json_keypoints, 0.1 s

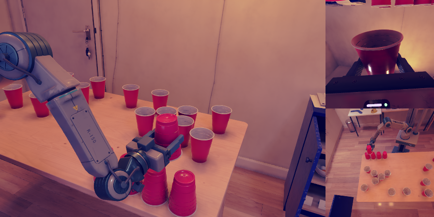R 587 -404 230, 97 19 14, -19 98 -4, 73. Base. Camera 133 -866 620, 62 66 -43, 74 -67 3
{"arm": {"points": [470.5, -426.9, 212.8, 595.8, -449.7, 232.0, 578.3, -358.1, 227.8]}, "base": [0.0, 0.0, 0.000]}

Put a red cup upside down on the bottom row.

{"arm": {"points": [465.6, -446.7, 195.0, 591.0, -469.6, 212.0, 573.5, -379.1, 212.4]}, "base": [0.1, 0.0, 0.000]}
